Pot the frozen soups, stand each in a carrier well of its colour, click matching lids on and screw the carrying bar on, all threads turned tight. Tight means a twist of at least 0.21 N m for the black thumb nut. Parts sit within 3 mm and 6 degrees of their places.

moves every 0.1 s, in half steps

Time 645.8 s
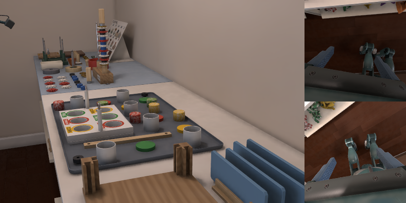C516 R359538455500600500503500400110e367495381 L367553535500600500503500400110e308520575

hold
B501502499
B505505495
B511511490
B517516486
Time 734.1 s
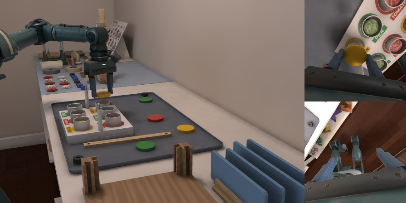C516 R395538425499600500473500404110e367510361 L452587574505600495422501437059e387531613

L492522509474500478500
L497518505476500479500
L499516504484500487500
L500512502
L500508498
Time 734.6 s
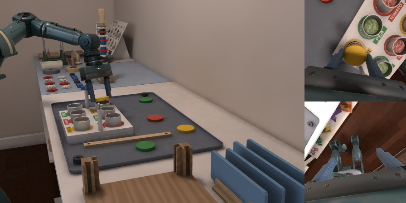C516 R395538425499600500473500404110e367510361 L451591574517597481422501437059e375524613

L503504496
L505502495
L508502491
L506502493509500508500
L501504496518500514500
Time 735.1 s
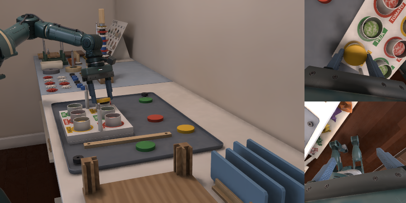C516 R395538425499600500473500404110e367510361 L452592573513598485422501437059e378526614

L500508498519500516500
L500508498518500514500
L500506500516500513500
L498506502514500511500
L498506502509500506500
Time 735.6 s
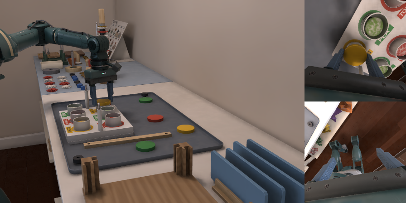C516 R395538425499600500473500404110e367510361 L452594573501600500422501437059e389532613

L498506502
L498504502
hold
hold
L498504502500500502510
L498504502500500502507
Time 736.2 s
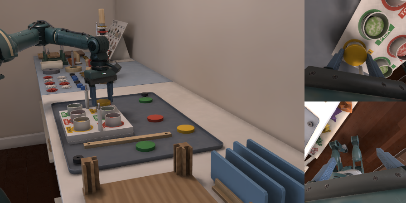C516 R395538425499600500473500404110e367510361 L452594573501600501422501437059e389533613

hold
hold
L500490500
L500476500
L500472500500500500476
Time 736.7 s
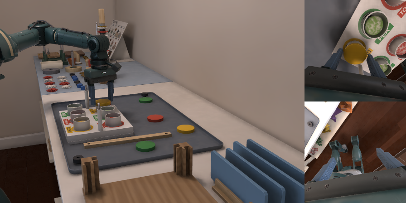C516 R395538425499600500473500404110e367510361 L452592573500600501422501437066e389532613

hold
hold
hold
hold
hold
L500504500
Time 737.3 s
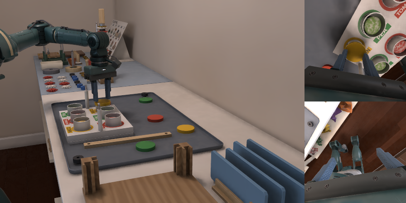C516 R395538425499600500473500404110e367510361 L452590573500600501422501437042e389532613

L500514500
L500522500
L500528500
L500534500
hold
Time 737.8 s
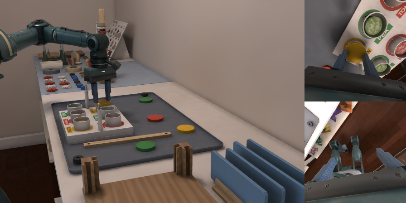C516 R394538425500600500473500404110e367510361 L452592573501600501422501437042e389532613

L500532500500500502500
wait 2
L500518500
L500504500
L500496500
L500486500
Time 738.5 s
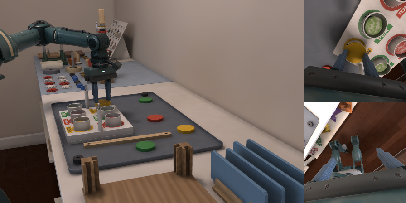C516 R395538425499600500473499404110e368510361 L452591573500600501422500437042e389533613

L507476508
L516476520500500500529
L536486544
L554496566
L565508581
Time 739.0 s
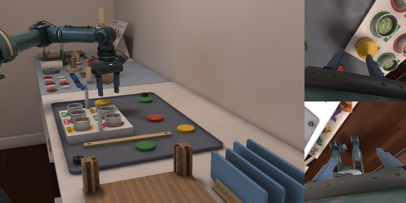C516 R395538425499600500473500404110e367510361 L459587583500600501422500437065e391534612

L568516588
L570520588
L571520590
L571520590
L570520588
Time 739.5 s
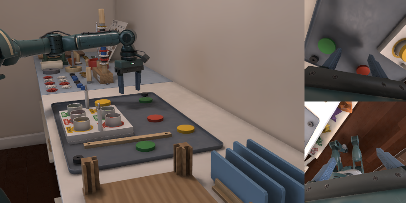C516 R395538425499600500473500404110e367510361 L478591607500600500422500437071e404545607

L563520579
L556522567
L541522547
L526520530
L513512517
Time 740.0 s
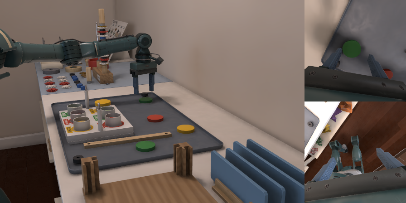C516 R395538425499600500473500404110e367510361 L491597623500600500423500437071e422549595

hold
hold
hold
L502510500
L502522500
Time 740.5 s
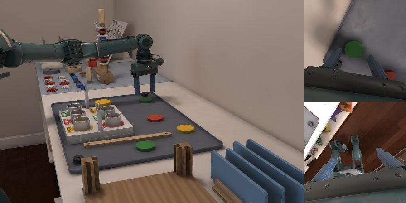C516 R395538425499600500473500404110e367510361 L491598624500600501423501437071e423550594

L502534500
L502538502
L502534500
L502524500
hold
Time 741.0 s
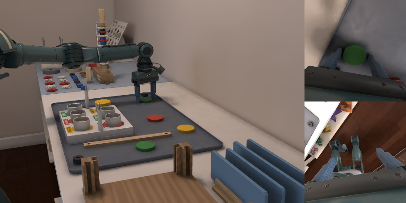C516 R395538425499600500473500404110e367510361 L492606624500600501423501437071e424553593

L500502502
L500502500500500500480
hold
hold
L498500500
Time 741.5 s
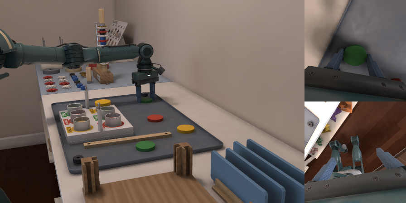C516 R395538425499600500473500404110e367510361 L492607624501600501423501437059e424553593

hold
hold
L498482500
L495458495e487482516
L483430484e464474535
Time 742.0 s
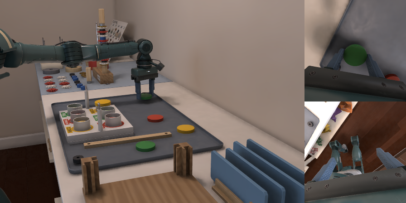C516 R395538425499600500473499404110e367510361 L491600624500600501423501437059e422551594

L468414469
L447422452
L431438439498500500500
L421452428
L414458421
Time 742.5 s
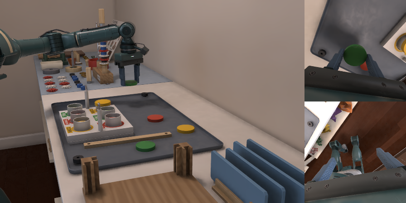C516 R395538425499600500473499404110e368510361 L474583608501600502422502437059e402542608

L411462416
L409462416
L411462418e438458512
L413462419e441468508
L411464418e446474505
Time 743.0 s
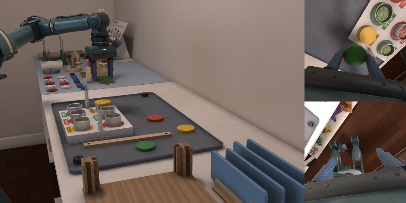C516 R395538425499600500473499404110e368510361 L449573585501600501423501437059e383529613

L411466418
L416480421
L425502429
L442536445
L463566464
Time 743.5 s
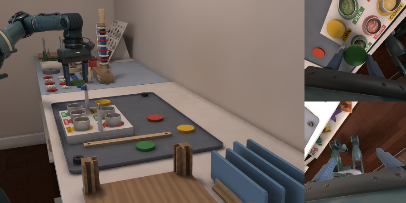C516 R395538425499600500473499404110e368510361 L430576567501600501423501437059e372524614

L481568482
L493550492
L498528498
hold
hold
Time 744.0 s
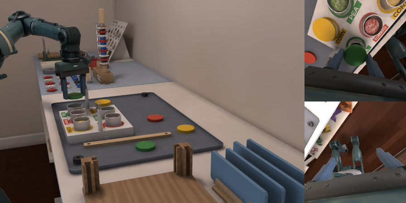C516 R395538425499600500473500404110e368510361 L428585565500600500423500437059e372523613

L501514496512500509500
L502530492523500517500
L504530491526500522500
L501522494525500519500
L500516498516500511500
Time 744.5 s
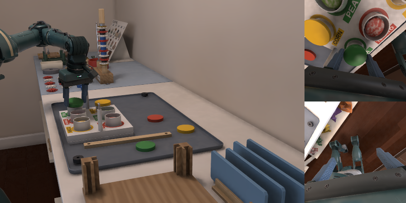C516 R395538425499600500473500404110e367510361 L429591564486597520422501437059e390533612

L500514500505500505500
L498510502
hold
L495500505
L492500509498500498500
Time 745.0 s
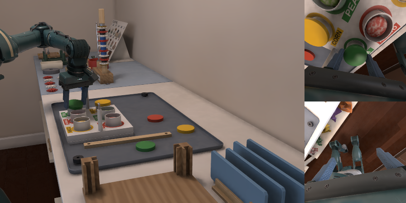C516 R395538425499600500473500404110e367510361 L428593565485597520422501437059e391534612

L494502507491500492500
L499506504484500487500
L500506502481500484500
L500504502482500486500
L502504502484500489500e453480502
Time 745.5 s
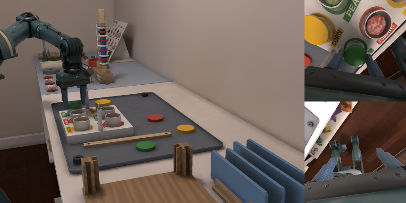C516 R395538425499600500473500404110e367510361 L427594565496600505422501437059e379524613

L502506500486500489500
L502508500
L502508498498500498500
hold
L502508498
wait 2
L502498498
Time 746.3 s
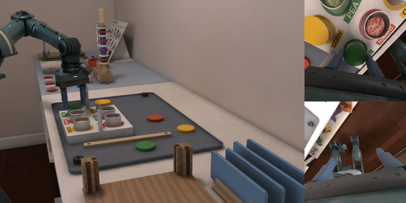C516 R395538425499600500473500404110e367510361 L428594565501600501422501437059e374523613

L502486498
L500474500
L500470500
L500472500
L500476500
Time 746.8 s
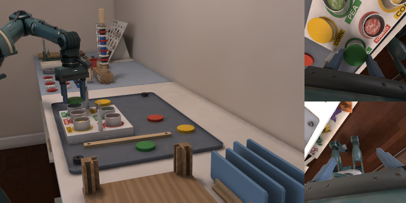C516 R395538425499600500473500404110e367510361 L428588565501600500422501437059e372522613

L500486500
hold
hold
L502508498510500510500
L503514495523500519500
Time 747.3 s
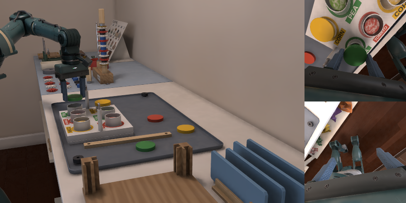C516 R395538425499600500473500404110e367510361 L428587565498600503422500437059e375524613

L504518493526500522500
L503518496525500519500
L500518498516500511500
L500516500
L498508502
